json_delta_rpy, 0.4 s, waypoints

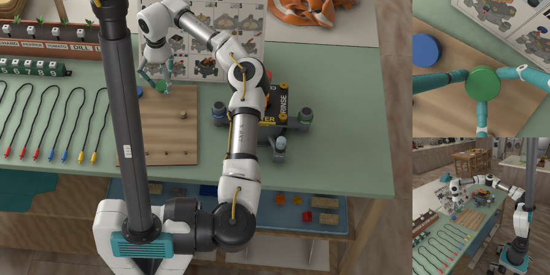R 705 32 45, 1 0 -100, 1 -100 0, 41, tips 0 -25 199, 25 14 199, -23 15 200. Base. Camera -455 -190 1411, 57 4 -82, 4 -100 -2

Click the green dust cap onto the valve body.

{"arm": {"position": {"x": -37.5, "y": -128.6, "z": 104.8}, "rotation": {"roll": 0.0, "pitch": 0.0, "yaw": -14.0}, "grip": 0.15, "thumb": {"thumb_x": 0.0, "thumb_y": 19.8, "thumb_z": -6.0}, "index": {"index_x": -26.4, "index_y": -14.5, "index_z": -9.0}, "middle": {"middle_x": 26.3, "middle_y": -17.4, "middle_z": -9.8}}, "base": {"forward": 0.0, "left": 0.2, "turn_left": 0.0}}
